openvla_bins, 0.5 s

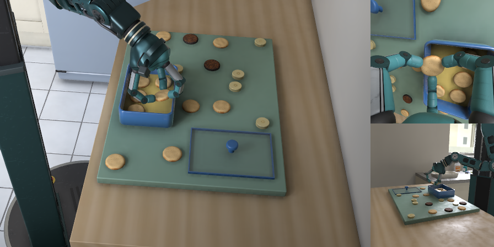R -52 -64 1223, 25 80 54, -81 -12 57, 37, tips 0 -27 136, 23 13 137, -23 13 137. Base. Camera 1829, 4 -70 -72

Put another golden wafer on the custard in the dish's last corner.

120 133 132 121 149 132 38 128 128 128 128 128 128 128 128 128 128 128 128
